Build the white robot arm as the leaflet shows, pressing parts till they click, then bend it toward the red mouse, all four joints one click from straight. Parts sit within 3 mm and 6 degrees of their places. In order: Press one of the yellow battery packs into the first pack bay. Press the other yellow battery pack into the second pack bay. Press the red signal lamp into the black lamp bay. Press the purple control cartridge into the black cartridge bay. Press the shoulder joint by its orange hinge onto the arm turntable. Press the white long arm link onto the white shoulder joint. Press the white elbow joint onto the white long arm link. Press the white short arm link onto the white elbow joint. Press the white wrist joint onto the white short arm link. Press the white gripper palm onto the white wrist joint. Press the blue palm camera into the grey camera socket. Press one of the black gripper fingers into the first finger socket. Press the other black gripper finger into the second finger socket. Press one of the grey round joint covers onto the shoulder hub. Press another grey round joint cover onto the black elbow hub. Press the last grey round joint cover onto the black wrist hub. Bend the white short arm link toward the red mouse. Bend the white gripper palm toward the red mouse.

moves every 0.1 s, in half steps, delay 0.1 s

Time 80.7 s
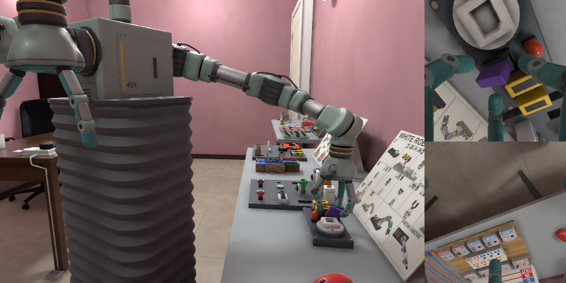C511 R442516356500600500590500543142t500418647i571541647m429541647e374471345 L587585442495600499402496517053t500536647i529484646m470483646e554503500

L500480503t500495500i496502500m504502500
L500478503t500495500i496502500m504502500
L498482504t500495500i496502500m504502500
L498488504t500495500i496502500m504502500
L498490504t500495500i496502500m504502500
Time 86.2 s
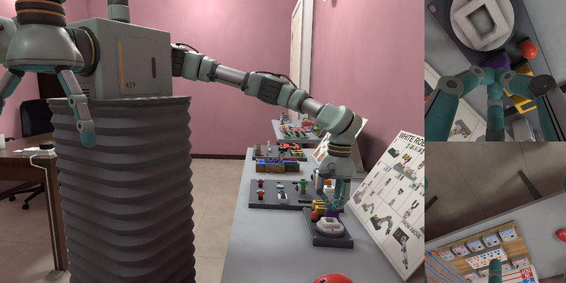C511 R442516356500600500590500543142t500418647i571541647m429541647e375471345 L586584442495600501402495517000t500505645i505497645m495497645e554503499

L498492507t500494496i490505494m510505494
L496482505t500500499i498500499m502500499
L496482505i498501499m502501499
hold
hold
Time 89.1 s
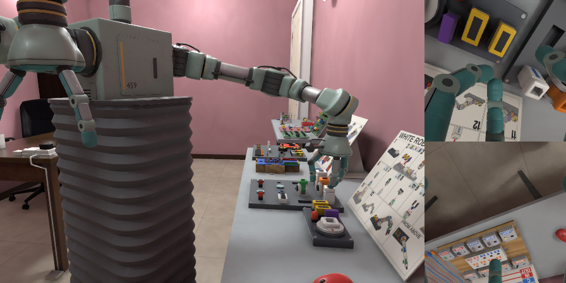C511 R442516356500600500590500543142t500418647i571541647m429541647e374471345 L592573462496600504432494573034t500555647i509495647m492495646e558497518

L527506590500580500500
L526504588500580500500
L523506588500578500500
L521504579500570500500
L518504564500558500500
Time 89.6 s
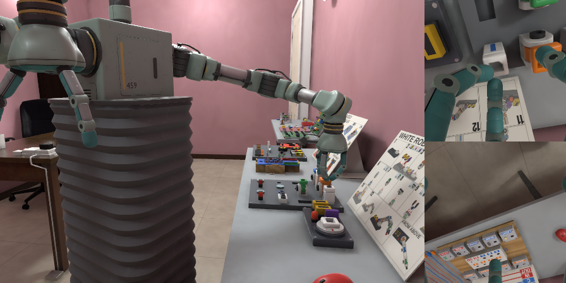C511 R442516356500600500590500543142t500418647i571541647m429541647e374471345 L598575483499600506490494599034t500555647i509495647m492495646e556499534

L511500539500536500500e496496518
hold
hold
L497498500500500500500
hold
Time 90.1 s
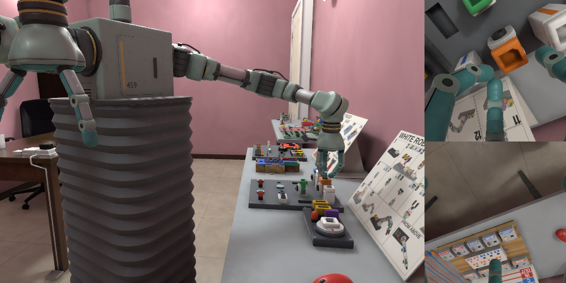C511 R442516356500600500590500543142t500418647i571541647m429541647e374471345 L601575491500600506517494598034t500555647i509495647m492495646e555498539

hold
L497518502
L496540501499500498500
L496550501
L497542500
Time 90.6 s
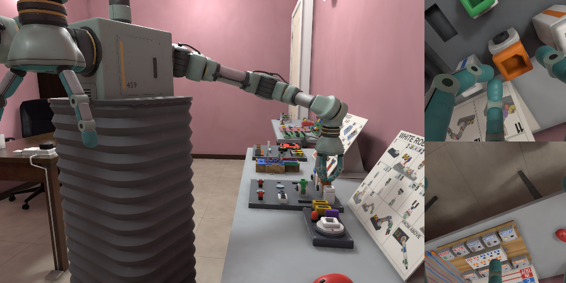C511 R442516356500600500590500543142t500418647i571541647m429541647e374471345 L601580491501600505517495598034t500555647i509495647m492495646e555500539

L498524501
hold
hold
hold
hold
hold
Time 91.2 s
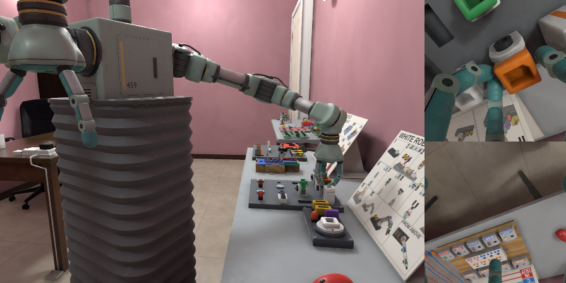C511 R442516356500600500590500543142t500418647i571541647m429541647e374471345 L601585491501600505517495598034t500555647i509495647m492495646e554503537

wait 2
Lt500495500i495503499m503502500
L498498501498500501500
L497498502496500501500t500495500m503502500
L498498504t500495500m504502500
L499496506496500501500t500495500
L499496506496500501500t500495500i497501499
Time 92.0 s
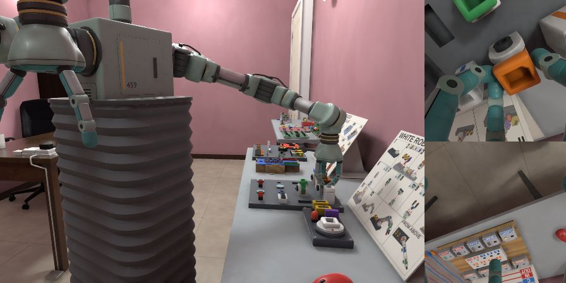C511 R442516356500600500590500543142t500418647i571541647m429541647e374471345 L601585491501600503517497598026t500548647i507497647m493497647e554503538

L499498506496500501500t500499500i496501498m504502498
L499498506496500501500t500494499i489505493m510505493
L499498506494500502500t500487498i482509488m518509488
L499494506493500500500t500484496i478511484m521511484
L498484504t500485497
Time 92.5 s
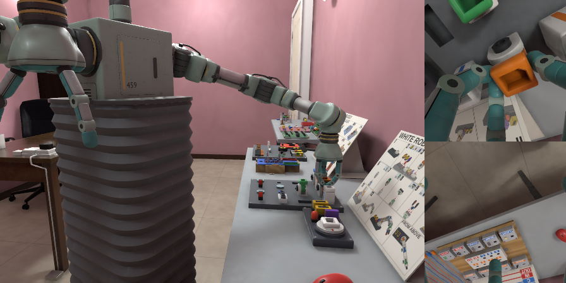C511 R442516356500600500590500543142t500418647i571541647m429541647e374471345 L601585492499600499517501598020t500543646i506499646m495499646e554504540

L498468504t500484497i477511485m522511485
L498450504
L498436501
L497416492
L491402482
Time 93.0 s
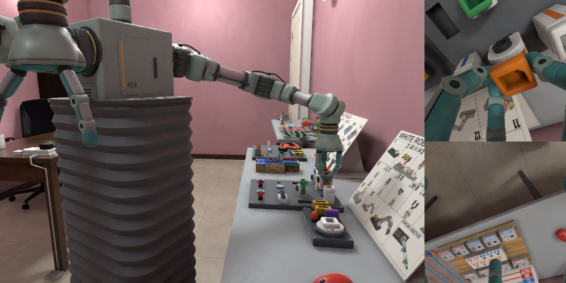C511 R442516356500600500590500543142t500418647i571541647m429541647e374471345 L601577493500600497517503598019t500542646i505499647m495499647e554500544

L483402458
L473414428
L465440403498500501500
L462466389
L458494384
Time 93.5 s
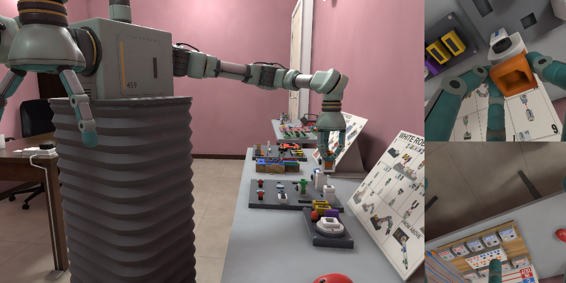C511 R442516356500600500590500543142t500418647i571541647m429541647e374471345 L596557478500600497517503598019t500542646i505499647m495499647e557491540

L459506381498500501500
L458518384
L458522384497500500500
L460526385
L458526387497500500500e490512393
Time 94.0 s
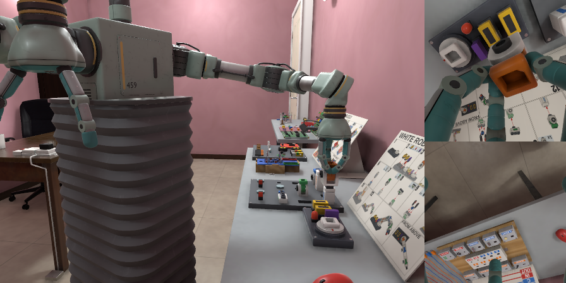C511 R442516356500600500590500543142t500418647i571541647m429541647e374471345 L588560452499600496517504598019t500542646i505499647m495499647e559493519

L462528391e483514393
L466528401
L472532426
L481532454
L491522482
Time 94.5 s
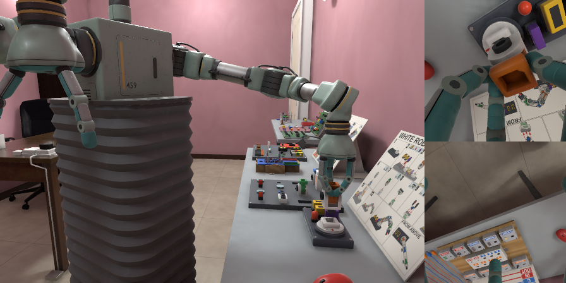C511 R442516355500600500590500543142t500418647i571541647m429541647e374471345 L579568427499600496517505598019t500542646i505499647m495499647e555497496

L496508495
hold
hold
hold
L498500501498500501500
